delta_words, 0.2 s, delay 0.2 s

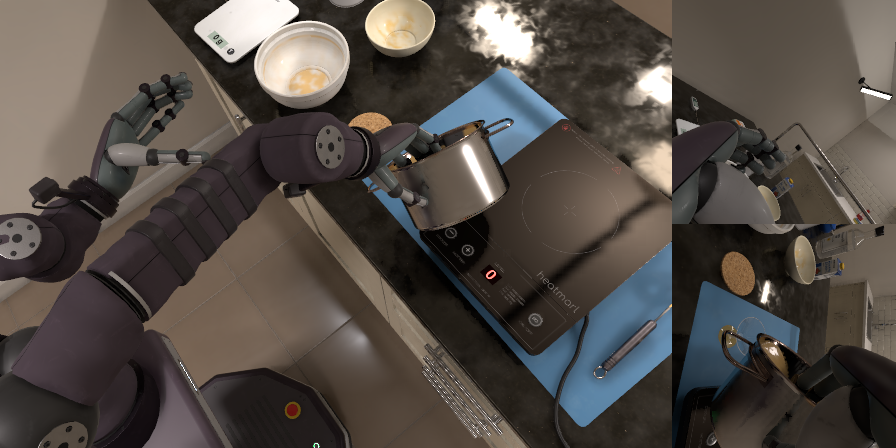R 32 674 339, 56 77 -29, 19 23 96, 0, tips 16 30 139, 20 46 140, 3 45 138, -11 47 137, -28 64 120. L -274 531 402, 94 4 34, 34 2 -94, 114, tips 15 24 137, 21 -109 141, 4 -109 141, -13 -110 136, -28 -111 118. Camera 895, -13 91 40, 99 14 0

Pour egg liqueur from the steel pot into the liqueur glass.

R left 3 up 10 away 6 tipnear 3 tipright 3 close 1t498530489i499493496m501492494r501488493l500497499 L right 0 tipaway 0
